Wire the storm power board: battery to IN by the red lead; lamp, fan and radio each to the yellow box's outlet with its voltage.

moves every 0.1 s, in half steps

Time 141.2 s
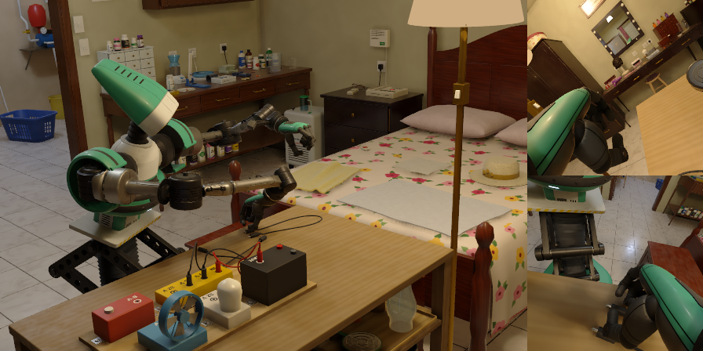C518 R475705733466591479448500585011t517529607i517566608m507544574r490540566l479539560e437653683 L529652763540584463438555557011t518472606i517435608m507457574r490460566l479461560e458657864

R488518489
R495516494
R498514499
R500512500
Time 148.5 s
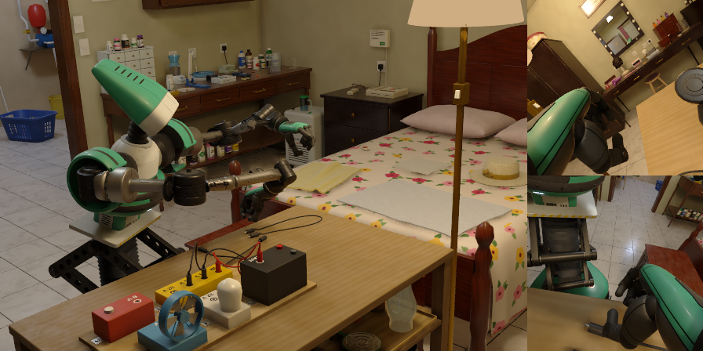C518 R476702744465591479448500585011t518529606i517566608m506543575r490540566l479540559e440652692 L529652762540584463438555557011t518472606i517435608m507457574r490460566l479461560e458657864

R519492521
R511494512
hold
hold
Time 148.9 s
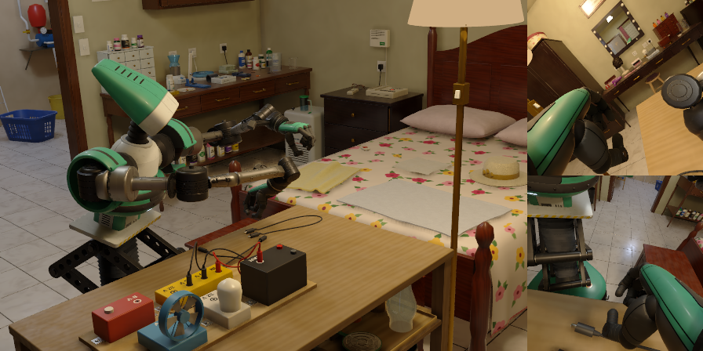C518 R479701747465591479448500585011t518529606i517566608m506543575r490540566l479540559e440652698 L529652763540584463438555557011t518472606i517435608m507457574r490460566l479461560e458657864

hold
R500500500
hold
R500502493498500499500
R499506480497498498500
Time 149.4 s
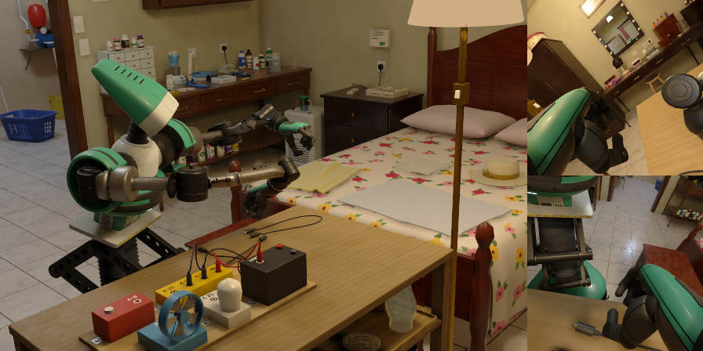C518 R479701746466591478448501585011t518529606i517566608m506543575r490540566l479540559e440652697 L529652763540584463438555557011t518472606i517435608m507457574r490460566l479461560e458657864

R499508470493498495500
R500510466492496494500
R500510466489496495500
R499512470489496495500
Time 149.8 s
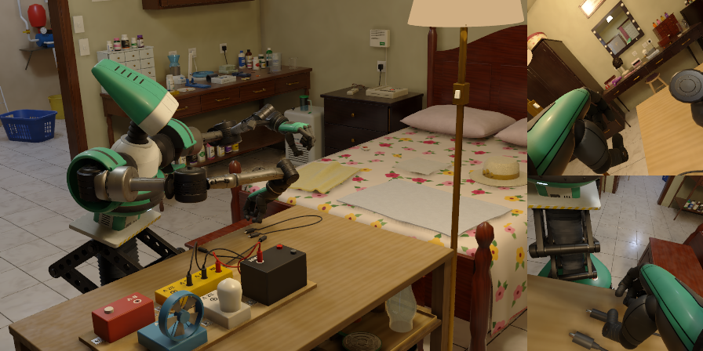C518 R479703740469591474446506584011t518529606i517566608m506543575r490540566l479540559e440651693 L529652762540584463438555557011t518472606i517435608m507457574r490460566l479461560e458657864

R498514474490496493500
R499512480493496495500
R500512486495498497500
R500514490
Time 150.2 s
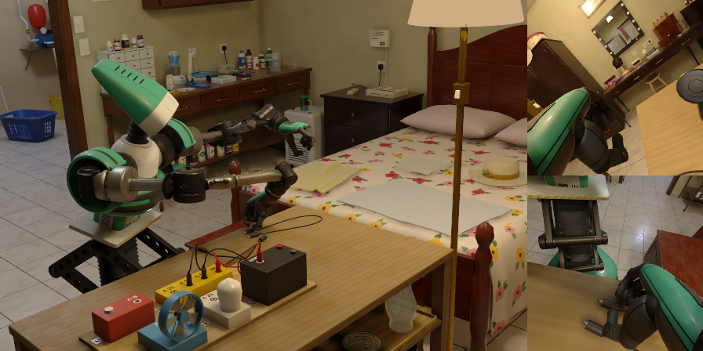C518 R479705735473591467444513582011t518529606i517566608m506543575r490540566l479540559e439650690 L529652762540584463438555557011t518472606i517435608m507457574r490460566l479461560e458657864

R499516494
R500514497e500518497
R498512499e501520498
R498510499
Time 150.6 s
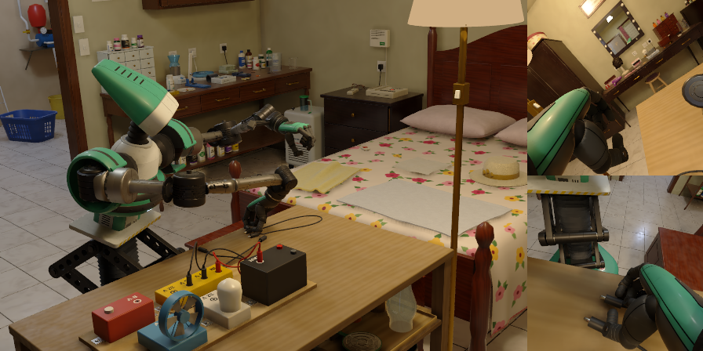C518 R479709734474590466444514582011t518529606i517566608m506543575r490540566l479540559e439653690 L529652762540584463438554557011t518472606i517435608m507457574r490460566l479461560e458657864

R500506500
R500508500
R500510500
hold
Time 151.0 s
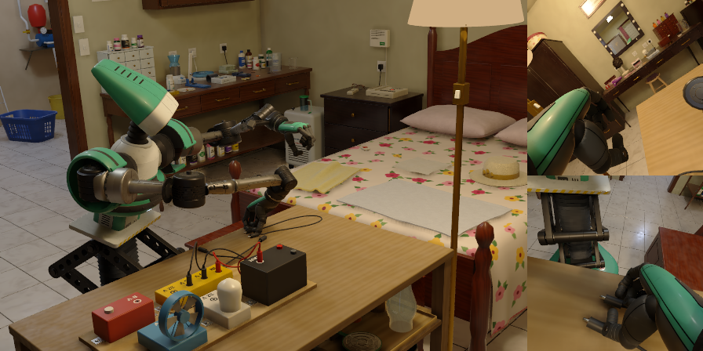C518 R479709734474591466444514582010t518529606i518564607m506543575r490540566l479540559e439654690 L529652763540584463438555557011t518472606i517435608m507457574r490460566l479461560e458657864

Rt499499501
Ri499502501
Ri499503502
Rt500499500
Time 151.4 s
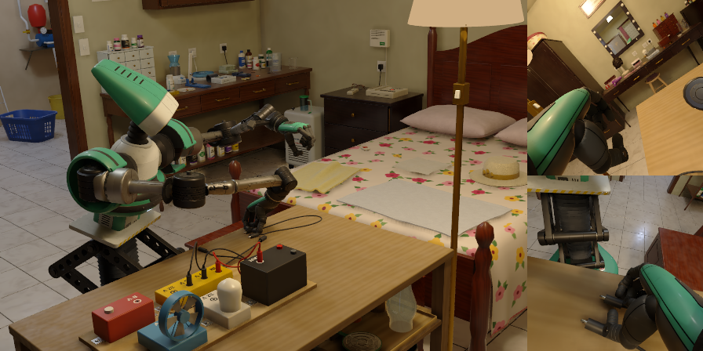C518 R479710734474591467444514582011t517528607i518564606m506543575r490540566l479540559e439654690 L529652762540584463438555557011t518472606i517435608m507457574r490460566l479461560e458657864

hold
Ri499503503
Ri499504503
hold
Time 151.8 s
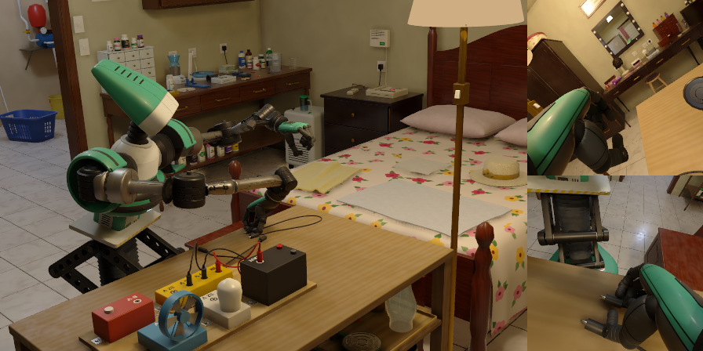C518 R479710734474591467444514582012t517528607i518564607m506543575r490540566l479540559e439654690 L529652763540584463438555557011t518472606i517435608m507457574r490460566l479461560e458657864

Ri498504503
hold
Rt500501500
Rt500505500i500497502
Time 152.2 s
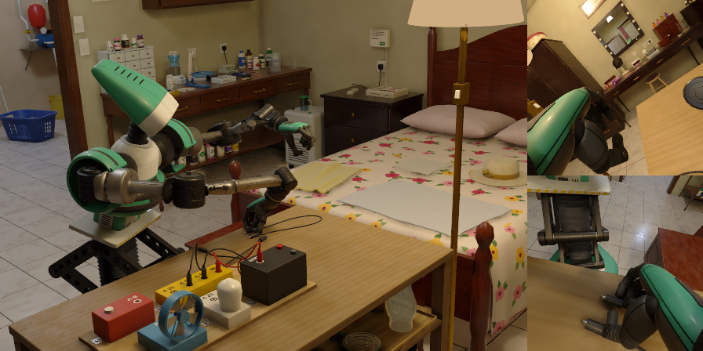C518 R479709734474591467444513582012t517528607i518565607m506543575r490540566l479540559e439654690 L529652762540584463438555557011t518472606i517435608m507457574r490460566l479461560e458657864

Ri500496501
Rt500505500
Ri500496501
R501506496i500496501
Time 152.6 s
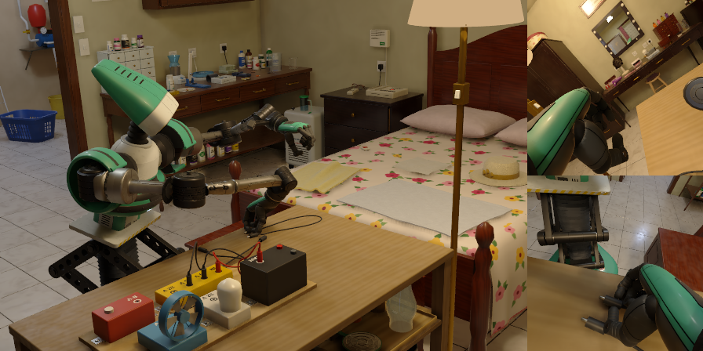C518 R479710734474591467444514582005t517532607i518561607m506543574r490540566l479540559e439654690 L529652763540584463438555557011t518472606i517435608m507457574r490460566l479461560e458657864

Rt500502500i500496501
Rt501501498i501498499
Rt502509494i502492495m500500497r500500498l500500498
Rt502516490i503486491r500500497
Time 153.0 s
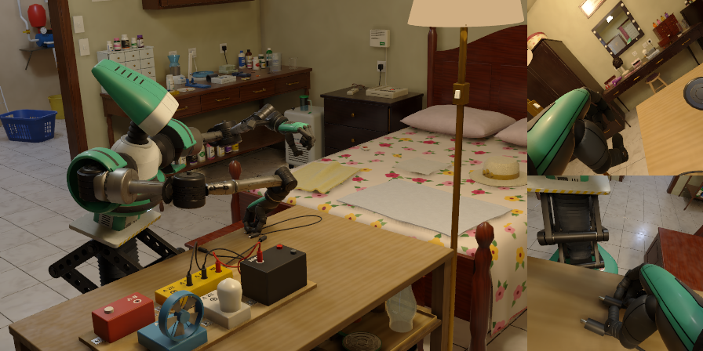C518 R479710734474591467444514582002t518534606i519558606m506543574r490540565l479540559e439654690 L529652763540584463438555557011t518472606i517435608m507457574r490460566l479461560e458657864

Rt502517490i503485491m501500497l500500497
Rt502517491i503483491m501500497r500500497
Rt502517491m500500497r500500497l501500498
Rm500500497l501501498
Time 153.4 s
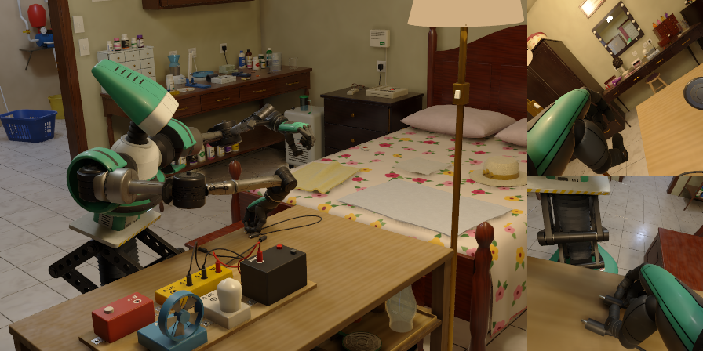C518 R479710734474591467444513582000t518535605i518558607m507543570r490540561l479540556e439654690 L529652763540584463438555557011t518472606i517435608m507457574r490460566l479461560e458657864

Ri504483489m500500497r500500497l501501498
hold
Rm500500497r500501497l500500498
R501496498 L495496489501502498500
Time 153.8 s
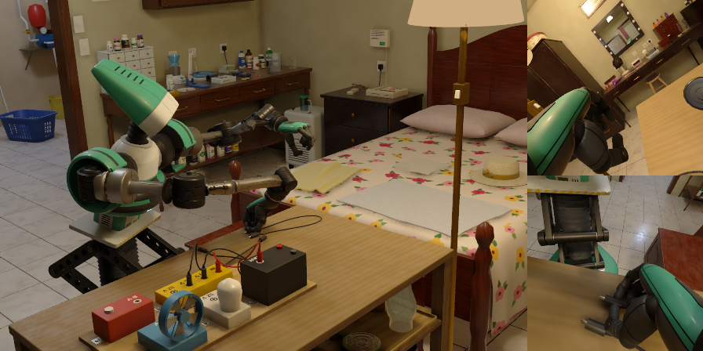C518 R479710734474591467444513582000t518535606i518558607m507543567r491540559l479541554e439654690 L529652763540584463438555557011t518472606i517435608m507457574r490460566l479461560e458657864

R501478498m500500497l500500498 L484490474500508493500
R492462487501502496500t501516491i503485490m500501498r499501498 L473486454502514487500
R475454470504504488500t501511494i502488493m500501498l500501498 L461488438504520481500
R458454448507506480500t501508496i502491495 L454492423505524476500
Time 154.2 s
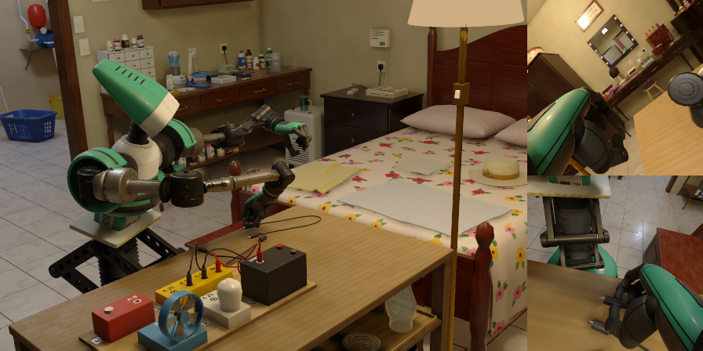C518 R477703731477592468446515583001t518535606i519558607m507544563r490542556l479541551e437650682 L525649754544581461449558563011t518472606i517435608m507457574r490460566l479461560e461659860

R442458430511510474500t501510495i502490494m500501499r500501499 L446496413504526473500
R432464420512512469500t501512494i502488493r500502499l500501500 L445498408504526473500
R425468415513512468500t502514492i503486491 L444500406504528473500e536520449
R424470414513512468500t502516491i504485490r500501500 L445502408504528473500e535516447
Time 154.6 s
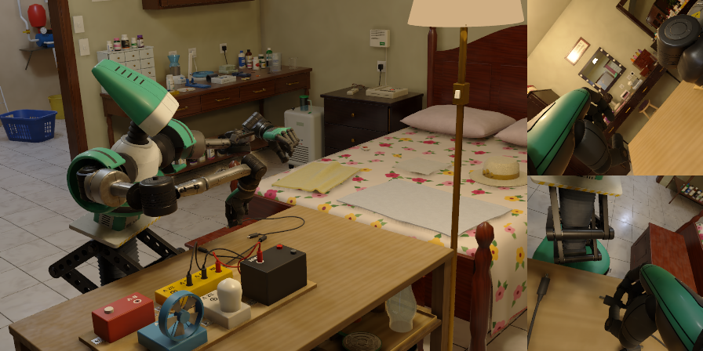C518 R465696716496597476456520587002t518535606i518558607m507545562r490543555l478542551e419646654 L514649735550574454473563573011t518472606i517435608m507457574r490460566l479461560e469664850

R425472413513512468500t502517490i504483489 L445500408505528472500
R426474411513514468500 L444502406504528473500
R427476409514514466500 L444504406504528473500
R428480408514512466500 L444504406502528472500
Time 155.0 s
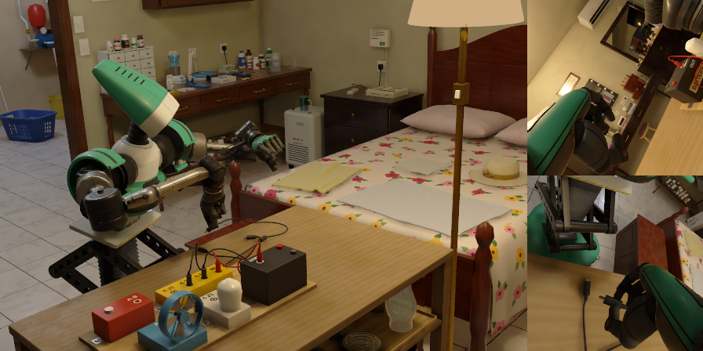C518 R452691701515597483468521592002t518535606i518558607m507545562r490543556l478542551e387647635 L504649717553566447498563577011t518472606i517435608m507457574r490460566l479461560e476667837

R429480406511512466500 L444504406502528472500
R433482404510512468500 L445506408504528473500
R439484403511512466500 L445506408504528473500
R444486399513512468500 L445508408504528473500
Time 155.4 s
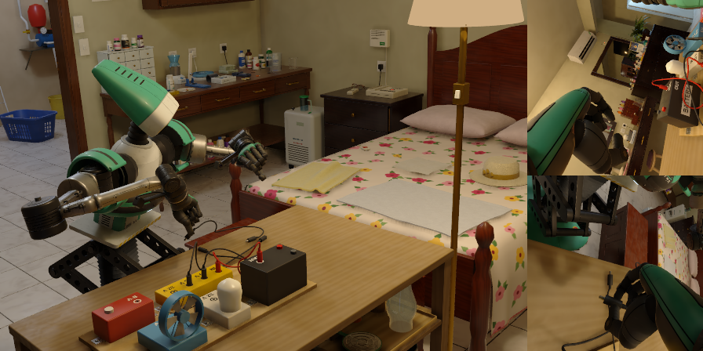C518 R438687679541591490483518597002t518535606i518558607m507545562r490543556l478542551e348649635 L491650695554557437529557577011t518472606i517435608m507457574r490460566l479461560e480668821

R448486397513512468500t502516492i504485490e360510560 L445508408504528473500e513478426
R453488393510512468500t501512494i503487492e387514562 L445508408504528473500e510470426
R461490392510512468500t501514492i503485490e415516555 L447510409504528473500e506466426
R470494390510512468500t502516491i504484489e443514543 L447512409504528473500e501460425
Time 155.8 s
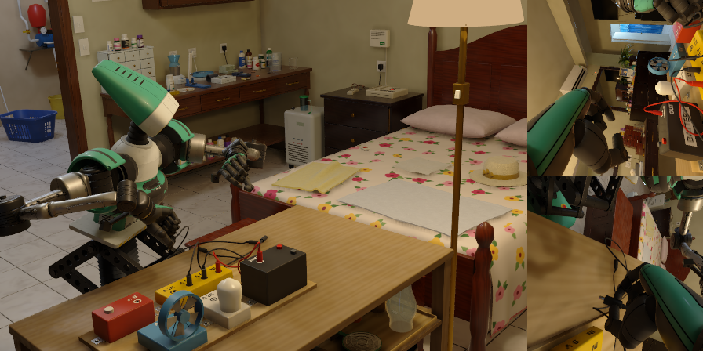C518 R429683657561579493495512599002t518535606i518558607m507545562r490543556l478542551e323651648 L480652675551549429554546570011t518472606i517435608m507457574r490460566l479461560e482663805

R481494389510512468500t502517490i504483488e465514529 L449512410504528473500
R491498388511510471500e488514511 L452514415503526475500
R504500390508510474500e511512491 L458516424503524478500
R517502399506508477500 L468518441503520482500
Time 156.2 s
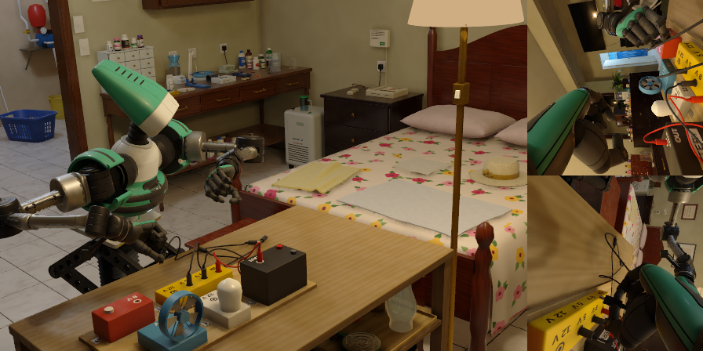C518 R427682634576565494505504600001t518535606i518558607m507545562r490543556l478542551e320654651 L469655656545542421574532559011t518472606i517435608m507457574r490460566l479461560e481652790

R525504412505508479500 L477516457502514487500
R528510432503506485500 L486518475500508493500
R533510450501504491500 L494508488500504497500
R526508470 L498500499
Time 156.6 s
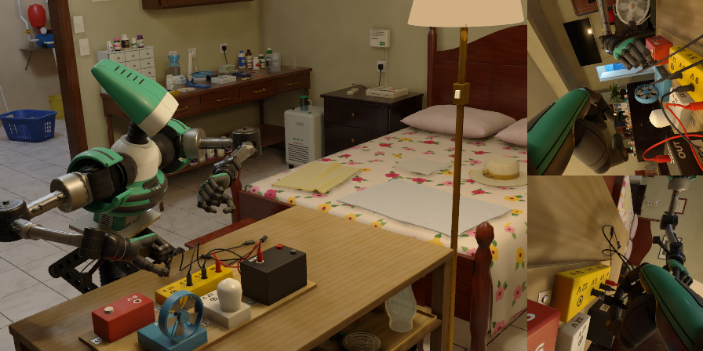C518 R432683620582556493508500600001t518535606i518558607m507545562r490543556l478542551e327654645 L466658650542540419580526554011t518472606i517435608m507457574r490460566l479461560e479646784

R512504486
Rt501513494i503486491
Rt500508496i502490493m500500499r500500499l500500499
Rt501506498i502492495
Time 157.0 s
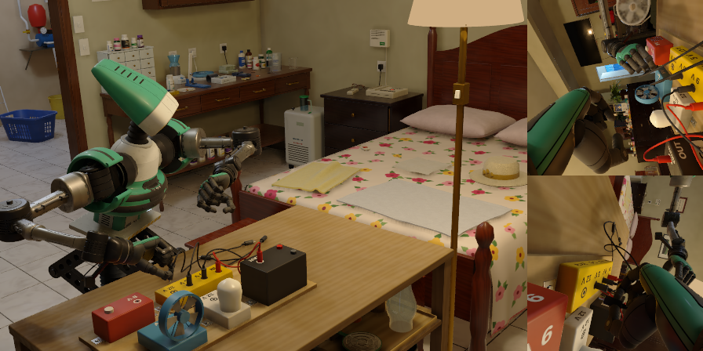C518 R435684617583556492509500600002t517535606i518558607m507545562r490543555l478542551e329653644 L466658650542540418580527554011t518472606i517435608m507457574r490460566l479461560e479645784

hold
Rt501507497m500500501r499500500
hold
hold
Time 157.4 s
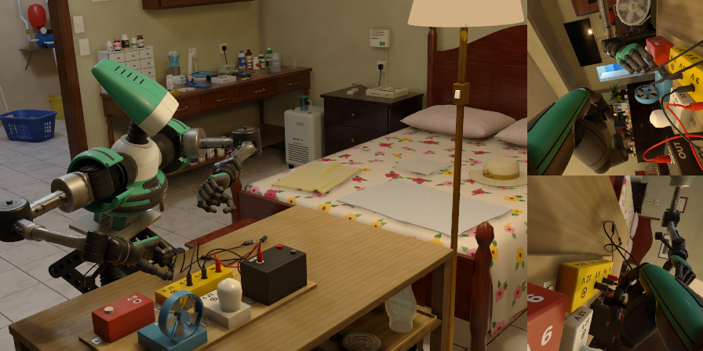C518 R435684617583556492509500600002t518534606i519557607m507545562r489543555l478542550e329653644 L466658650542540418580527554011t518472606i517435608m507457574r490460566l479461560e479645784

hold
hold
R500504503505500486500
R502510504507500473500
R500516503506500470500t501508497i501491495r500500501l501500501
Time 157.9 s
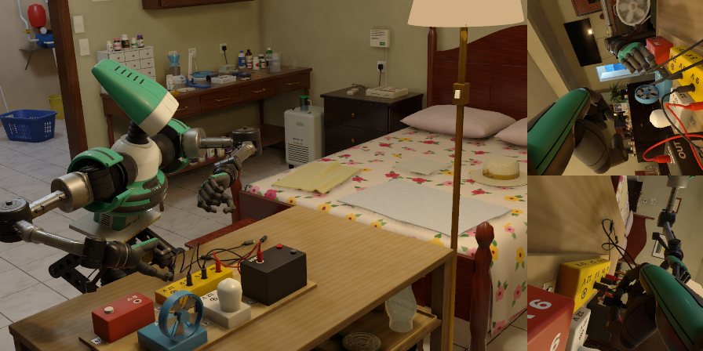C518 R435685617586551493509498600002t517534606i520557607m507545562r489543555l478542550e328654645 L466658650542540418580527554011t518472606i517435608m507457574r490460566l479461560e479645784

R500518500503500478500t501507497i501492495
R500518500502500487500
R499516502503500492500
R499512502
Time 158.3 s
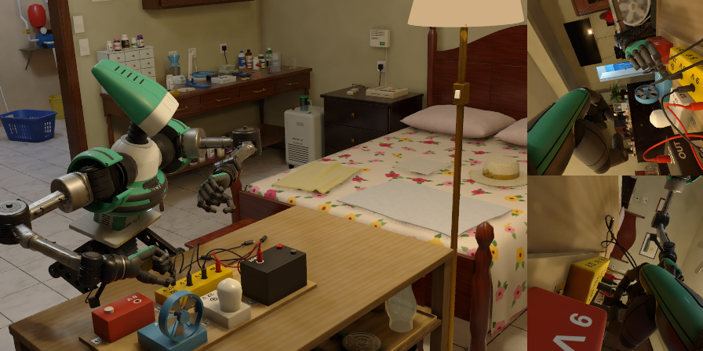C518 R435688618592538495509493599002t517534606i519557607m507545562r490543556l478542551e327655645 L466658650542540418580527554011t518472606i517435608m507457574r490460566l479461560e479645784

R500510500
hold
hold
hold
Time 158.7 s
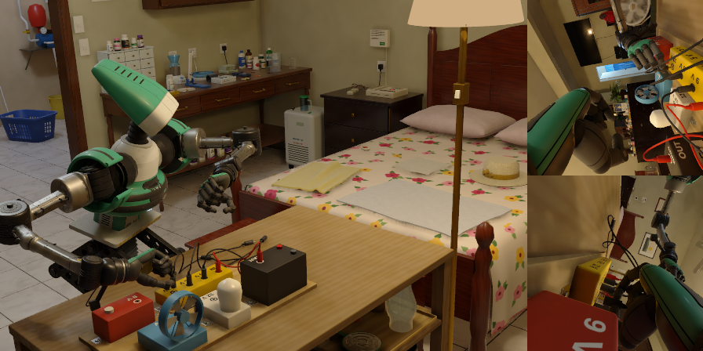C518 R435690618593538495509493599002t517534606i519557607m507545562r490543556l478542551e327655645 L466658650542540418580527554011t518472606i517435608m507457574r490460566l479461560e479645784

R499500502e499506502
R498502503e496506502
R499504502e499504502
R500504500e500500500
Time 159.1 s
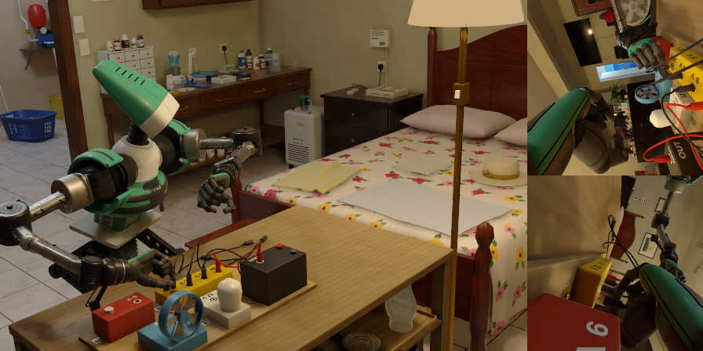C518 R435690618593538495509493599002t517534606i519557607m507545562r490543556l478542551e327656645 L466658650542540418580527554011t518472606i517435608m507457574r490460566l479461560e479646784

R498506499e501500498
R497506500e500500500
R499508502e500500500
R500510500e501500498
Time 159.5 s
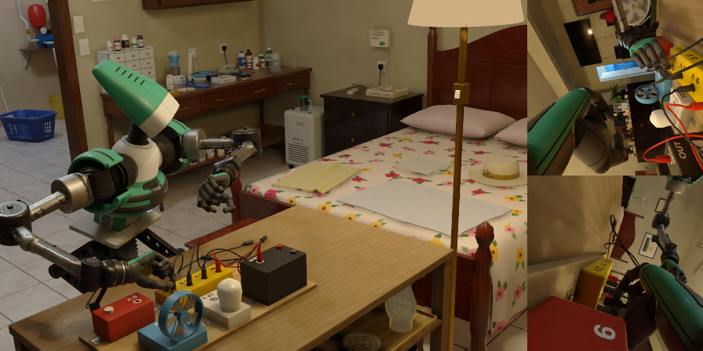C518 R435691618593537495509493599002t517534606i519557607m507545562r490543556l478542551e327656645 L466658650542540418580527554011t518472606i517435608m507457574r490460566l479461560e479646784

Rt502509496i501491494e501500498
Rt503511495i502489493
Rt503513494i502487492
Rt503515493i501485490
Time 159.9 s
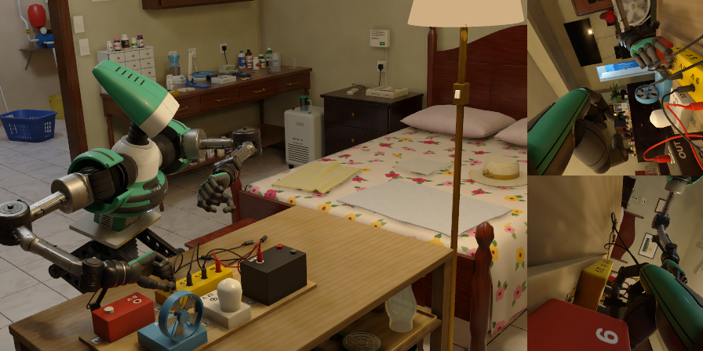C518 R435692619593538495508493599002t517534606i524557607m507545562r490543556l478542551e327656645 L466658650542540418580527554011t518472606i517435608m507457574r490460566l479461560e479646784

Rt504517491i498483488
Rt506518490i501483487
Rt506519490i503482488
hold
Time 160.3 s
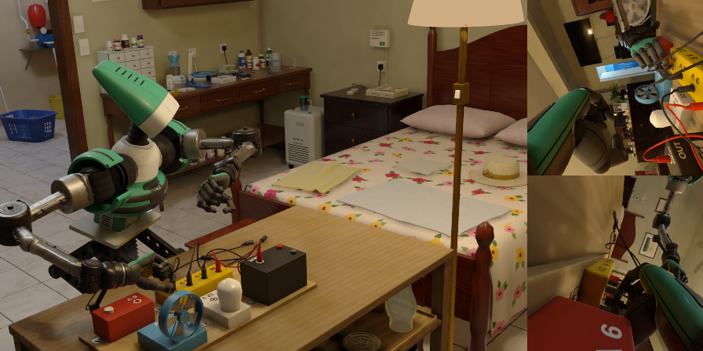C518 R435692618592538495509493599002t516535606i519557607m507545562r490543556l478542551e327656645 L466658650542540418580527554011t518472606i517435608m507457574r490460566l479461560e479646784

hold
R502504501
R503508500
R503512500
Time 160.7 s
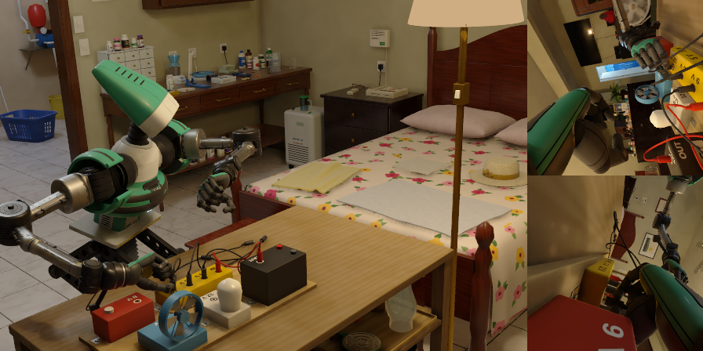C518 R435692618593537495509493599002t516535606i519557607m507545562r490543556l478542551e328656645 L466657650542540418580527554011t518472606i517435608m507457574r490460566l479461560e479646784

R503514500
hold
hold
R500510500
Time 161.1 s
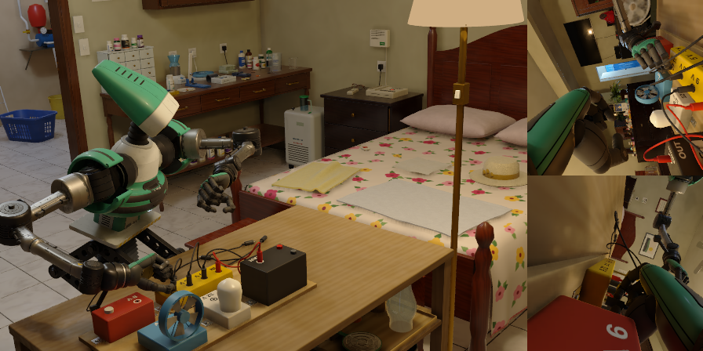C518 R435693618593537495509493599001t516535606i519557607m507545562r490543556l478542551e328656645 L466658650542540418580527554011t518472606i517435608m507457574r490460566l479461560e479646784

hold
hold
R500514500
R498516499
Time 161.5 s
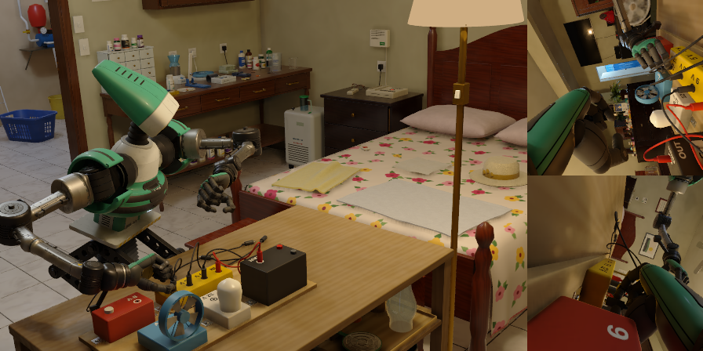C518 R435693618593537495509493599001t515535606i519557607m507545562r490543556l478542551e328656645 L466657650542540418580527554011t518472606i517435608m507457574r490460566l479461560e479646784

R500520497
R501516498500500500500
hold
Rt507518491i504482487
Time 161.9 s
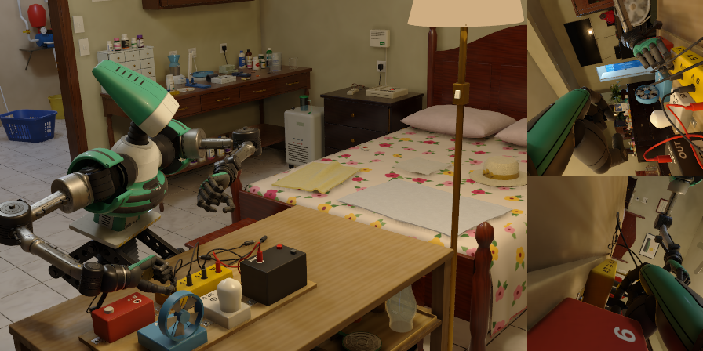C518 R435694618593537495509493599001t515535606i518557607m507545562r490543556l478542551e328656645 L466657650542540418580527554011t518472606i517435608m507457574r490460566l479461560e479646784

hold
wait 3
R498510499
R500506500
R500502500
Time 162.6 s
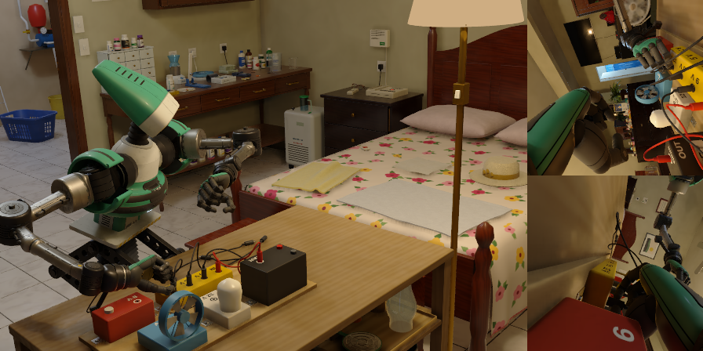C518 R435694618593538495509493599001t516535606i519557607m507545562r490543556l478542551e328656645 L466658650542540418580527554011t518472606i517435608m507457574r490460566l479461560e479646784

R499498502
R499494502
R499492502
hold
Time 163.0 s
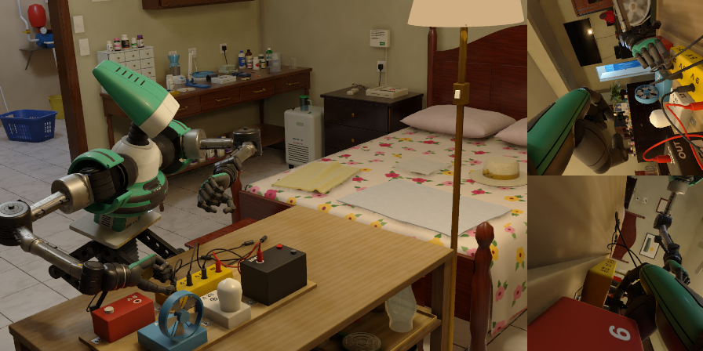C518 R435693618592538495509493599002t517535606i519557607m507545562r490543556l478542551e328656645 L466658650542540418580527554011t518472606i517435608m507457574r490460566l479461560e479646784

hold
hold
hold
R499496502t505518491
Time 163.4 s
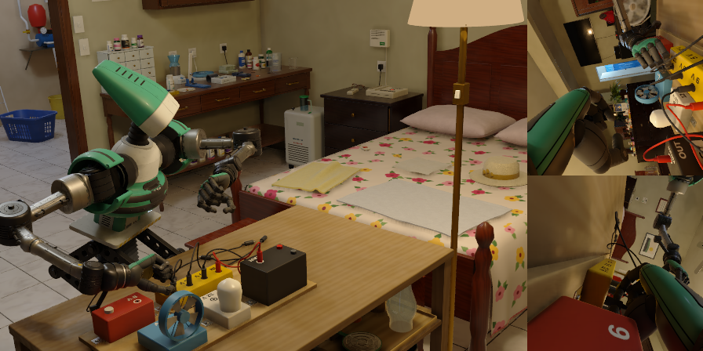C518 R435693618593538495509493599002t518534606i519557607m507545562r490543556l478542551e328656645 L466658650542540418580527554011t518472606i517435608m507457574r490460566l479461560e479646784

R499498502t502509496i501491494
R499502502t499500500i500499500
Rt499499500i500501500
Rt500498500i500502500
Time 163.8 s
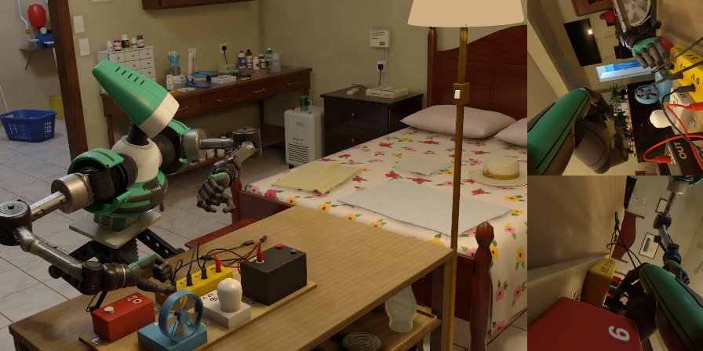C518 R435693618593537495509493599003t517533607i518558608m507545562r490543556l478542551e328656645 L466657650542540418580527554011t518472606i517435608m507457574r490460566l479461560e479646784

Rt501497500i500502499
Rt501497500i500503500
Rt500494500i499507500m500499505r500500503l500500502
Rt499497500i499506500m500499506r500500504l501498505
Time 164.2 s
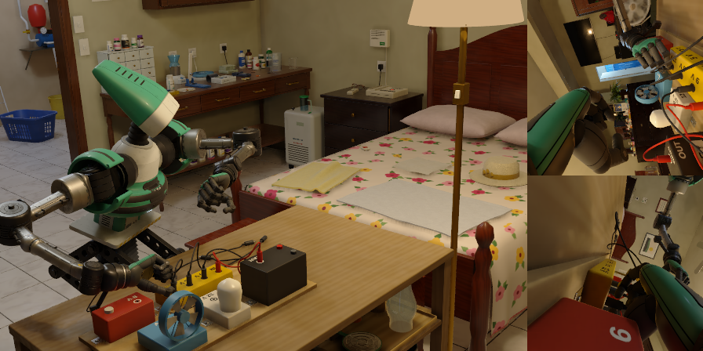C518 R435694618593538495509493599011t518528607i518564608m507544565r490543558l478542552e328656645 L466658650542540418580527554011t518472606i517435608m507457574r490460566l479461560e479646784

Rm500500506r500499504l501496505
Rt500501500i500501500m500500506r500498506l501498505
Rm500500505r500497504l500500503
Rm500499504r500498503l500500503
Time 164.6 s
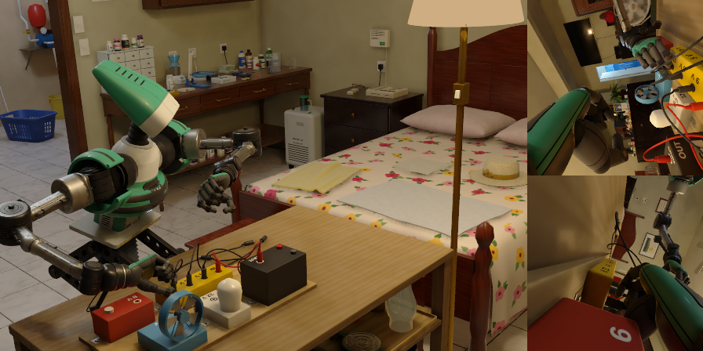C518 R435694618592538495509493599012t517528607i518566607m507544572r490540564l478540558e328656645 L466658650542540418580527554011t518472606i517435608m507457574r490460566l479461560e479646784

Rr500500502
Rr500500502
hold
R497496500
R484486501
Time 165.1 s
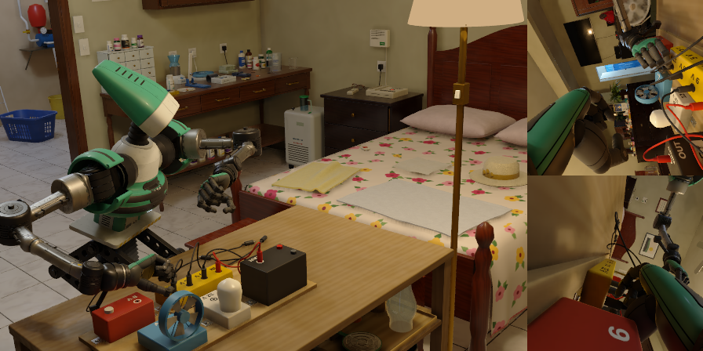C518 R435693618593538495509493599012t517528607i518566607m507543574r490540566l478539559e328656645 L466658650542540418580527554011t518472606i517435608m507457574r490460566l479461560e479646784

R468474504
R452462505e464508526
R444450507e460510533
R444434507e460510536
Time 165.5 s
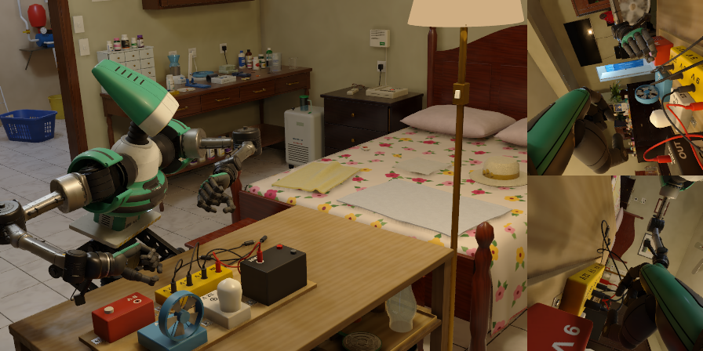C518 R425684619592538494509493599012t517528607i518566607m507543574r490540566l478539559e321657650 L466657650542540418580527554011t518472606i517435608m507457574r490460566l479461560e479645784

R448422512502500501500
R460408518506504502500
R474396526512508504500
R486394537518512505500
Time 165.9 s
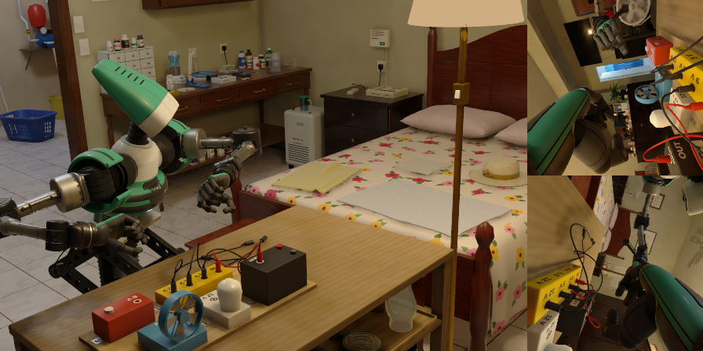C518 R418665623591540492513488598012t517528607i518566607m507543574r490540566l478539559e314656657 L466658650542540418580527554011t518472606i517435608m507457574r490460566l479461560e479645784

R493398544523516506500e477496525
R501404547527520507500
R507414549529522508500
R517426549530522509500
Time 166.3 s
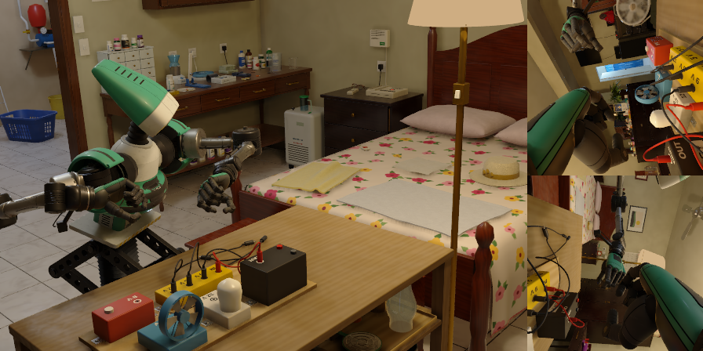C518 R418646632587548487529472591012t517528607i518566607m507543574r490540566l478539559e310654661 L466658650542540418580527554011t518472606i517435608m507457574r490460566l479461560e479645784

R524434546530522509500
R530442544530522509500e498480503
R537450541530522509500
R543456540530522506500
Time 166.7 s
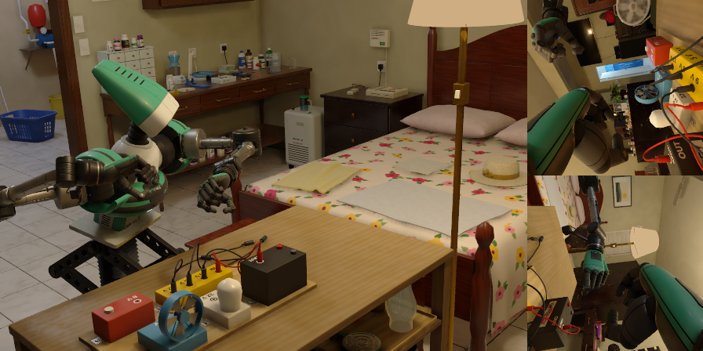C518 R425635641580558485546457577012t517528607i518566607m507543574r490540566l478539559e309649662 L466658650542540418580527554011t518472606i517435608m507457574r490460566l479461560e479646784

R547462538529524508500
R552468534529524508500
R556472532529522508500
R561476528530522509500
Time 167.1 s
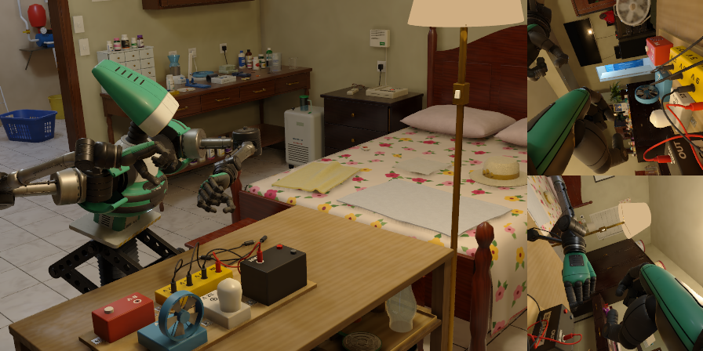C518 R436629648573567484561447558012t517528607i518566607m507543574r490540566l478539559e311639661 L466658650542540418580527554011t518472606i517435608m507457574r490460566l479461560e479646784

R566482527530524509500
R572488524529524508500
R575494521529524508500
R582500519529524508500
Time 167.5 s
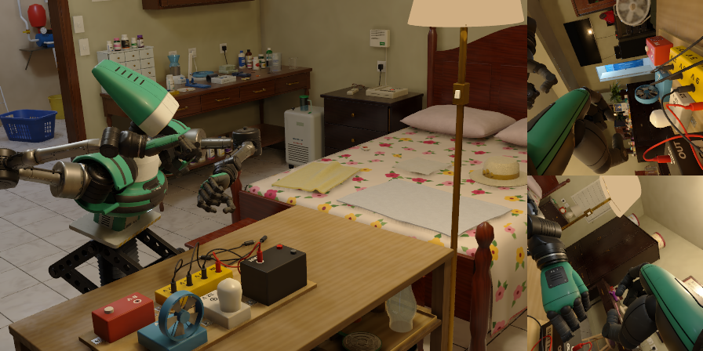C518 R449628653566574487572442538012t517528607i518566607m507543574r490540566l478539559e319622659 L466658650542540418580527554011t518472606i517435608m507457574r490460566l479461560e479646784

R587508515529524508500
R594518513529524508500
R596532509529522508500
R596548506525520506500
